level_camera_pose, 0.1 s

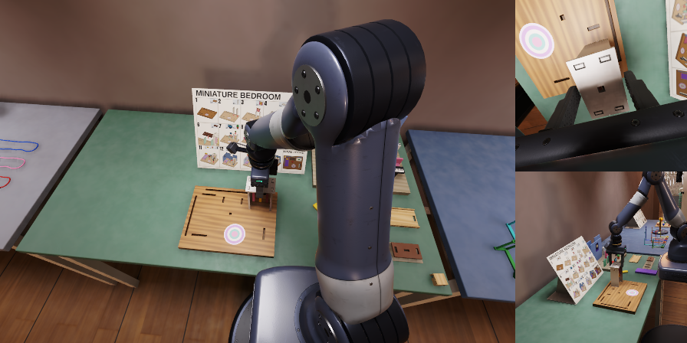R 10 636 393, 0 100 0, 9 0 100, 63. Base. Head 5 55. Camera 787, 0 82 57, 100 0 0
R503659348500600500509500600063 B500500500 E500500

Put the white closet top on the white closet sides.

R502659348500600500509500600066
